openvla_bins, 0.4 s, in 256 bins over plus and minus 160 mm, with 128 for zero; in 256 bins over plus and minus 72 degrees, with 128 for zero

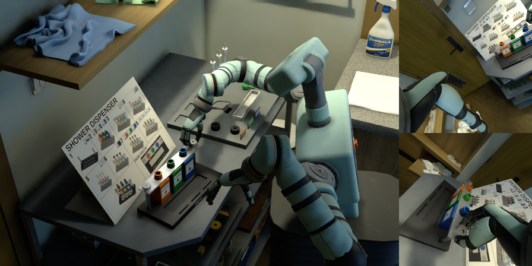R -21 29 1929, 3 79 62, -79 40 -47, 20, tips 12 24 104, 20 56 105, 6 56 105. L 79 167 1436, 2 79 61, 99 7 -13, 81, tips 13 10 103, 18 -89 104, 3 -90 105. Base. Camera 1329, -2 -79 -61

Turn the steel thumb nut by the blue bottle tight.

128 128 128 130 189 176 61 127 121 130 128 130 128 128 131 130 128 128 128 128 128 128 255 128 128 128 128 128 128 128 128 128 128 128 128
